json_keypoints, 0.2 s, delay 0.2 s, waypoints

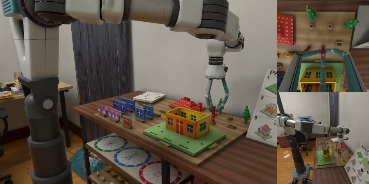R 655 -268 85, 0 0 -100, -49 -87 0, 11, tips 0 -10 199, 11 7 199, -10 6 199. Base. Camera -210 -776 432, 62 74 -26, 76 -65 -4
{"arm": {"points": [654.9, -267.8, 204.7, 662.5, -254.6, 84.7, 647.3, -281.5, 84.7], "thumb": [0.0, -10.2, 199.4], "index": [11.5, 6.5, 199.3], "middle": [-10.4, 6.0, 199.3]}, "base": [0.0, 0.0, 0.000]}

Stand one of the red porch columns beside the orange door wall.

{"arm": {"points": [655.6, -268.9, 255.7, 660.4, -259.6, 135.7, 650.3, -276.9, 135.6], "thumb": [0.0, -3.7, 197.3], "index": [2.3, 1.3, 196.2], "middle": [-2.4, 2.0, 196.3]}, "base": [0.0, 0.3, 0.000]}
